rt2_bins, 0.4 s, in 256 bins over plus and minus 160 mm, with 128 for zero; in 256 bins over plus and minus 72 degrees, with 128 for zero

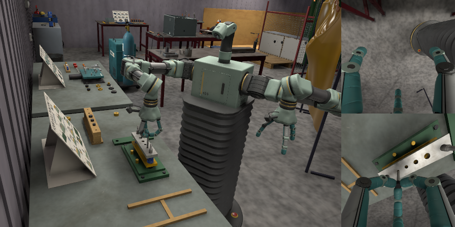R 534 -81 167, 2 -1 -100, -100 1 -2, 9, tips 0 -13 132, 12 6 132, -10 5 132. L 290 403 228, 0 0 -100, 0 -100 0, 142, tips 0 82 147, 71 -41 147, -71 -41 147. Base. Camera 1349 572 753, -76 -51 -41, -58 81 7

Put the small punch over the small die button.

0 128 128 125 128 128 128 255 128 128 128 128 128 128 128 128 128 128 128 128 128 128 128 0 128 128 128 128 128 128 128 128 128 128 128 128
